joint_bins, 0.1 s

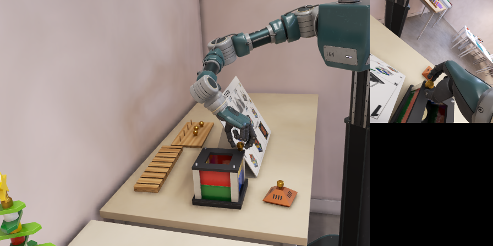R joints 73 33 -87 79 115 -80 -93, 497 -52 163, 0 1 -100, -67 74 1, 30, tips 15 24 124, 23 69 125, 6 70 125, -10 40 66, -21 39 59. Torso joints 817. Base. Camera 1222 891 714, -45 -81 -36, -85 51 -9

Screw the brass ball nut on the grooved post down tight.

133 117 121 118 125 109 95 58 128 130 128 128 126 128 128 127 128 128 128 128 128 128 128 128 128 128 128
